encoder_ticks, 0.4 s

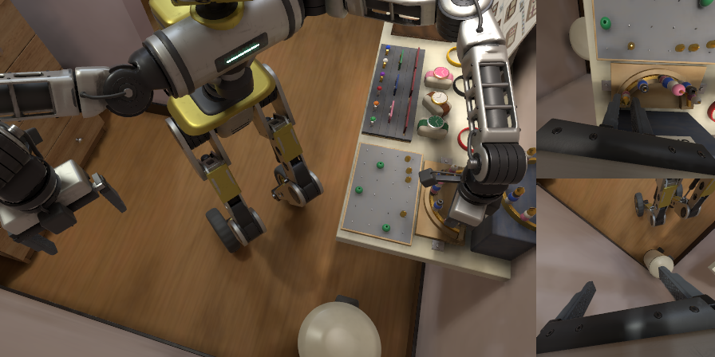R joints 36 115 -8 120 -56 104 -155, 252 -392 272, 0 0 -100, 0 100 0, 110. L joints 100 27 -111 68 -76 79 -114, 556 184 69, 0 0 -100, -47 88 0, 19. Torso joints 355. Base. Camera 627 -238 812, -43 20 -88, 56 82 -9
2455,3361,1957,3417,1409,3228,280,110,3187,2358,787,2823,1188,2943,747,19,355,0,0,2048

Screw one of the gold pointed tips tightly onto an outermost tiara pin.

2456,3360,1956,3417,1408,3227,280,110,3209,2349,745,2822,1224,2922,1335,19,355,0,0,2048
